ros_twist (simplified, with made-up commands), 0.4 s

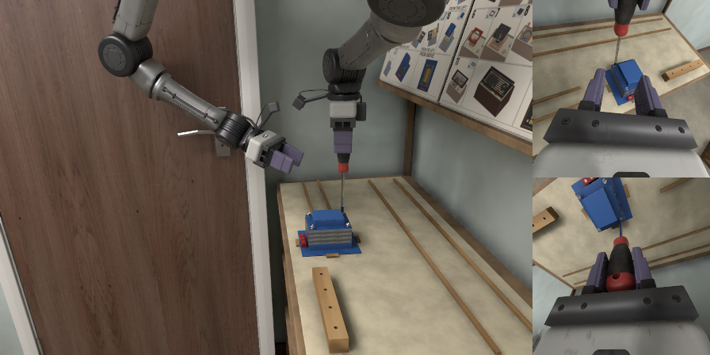R 346 149 234, 0 0 -100, 33 94 0, 33. L 242 215 186, 75 -55 -36, -59 -81 0, 45. Base. Camera 70 -701 489, 11 93 -34, 99 -14 -5

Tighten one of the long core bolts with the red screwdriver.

right_twist: {linear: {x: -0.004, y: -0.001, z: 0.000}, angular: {x: 0.00, y: 0.00, z: 2.11}}
right_gripper: {position: 0.000}
left_twist: {linear: {x: 0.000, y: 0.000, z: 0.000}, angular: {x: 0.00, y: 0.00, z: 0.00}}
left_gripper: {position: 0.045}
cmd_vel: {linear: {x: 0.000, y: 0.000}, angular: {z: 0.000}}
